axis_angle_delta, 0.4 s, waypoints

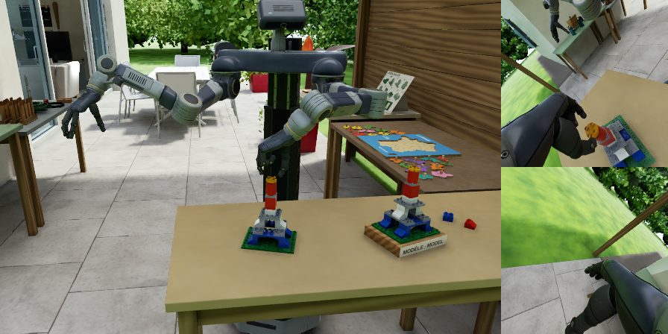R 562 -540 297, 0 0 -100, 91 -41 0, 96, tips 15 -12 123, 21 106 124, 4 106 125, -13 107 122, -28 104 102. L 588 109 231, 0 -4 -100, -5 100 -4, 26, tips 15 -18 124, 15 -75 125, 6 -43 74, -10 -40 66, -22 -39 60. Base. Camera 1654 354 632, -91 -26 -33, -28 96 0

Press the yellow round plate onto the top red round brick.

right position: 0.0 0.0 0.0; thumb: 0.0 0.0 0.0
left position: 0.0 0.0 0.0; rotation: 0.05 -0.79 -0.61 0.1; gripper: 0.4; thumb: 0.0 -1.5 0.0; index: 0.1 1.8 0.0; middle: 0.0 -0.1 -0.1; ring: 0.0 0.0 0.0; little: 0.0 0.0 0.0
base: 0.0 0.0 0.0
